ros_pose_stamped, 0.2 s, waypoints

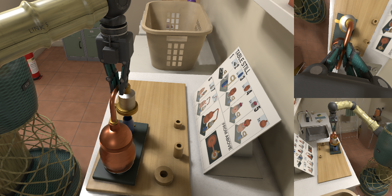R 683 -260 294, 0 0 -100, 99 -10 0, 11. Camera 798 -752 647, -6 78 -63, 100 8 1
pose: {position: {x: 0.6829, y: -0.2596, z: 0.2942}, orientation: {x: 0.743, y: 0.670, z: 0.000, w: 0.002}}
gripper: {position: 0.0114}

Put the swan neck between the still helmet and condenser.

pose: {position: {x: 0.6822, y: -0.2595, z: 0.2947}, orientation: {x: 0.743, y: 0.670, z: 0.000, w: 0.002}}
gripper: {position: 0.0355}
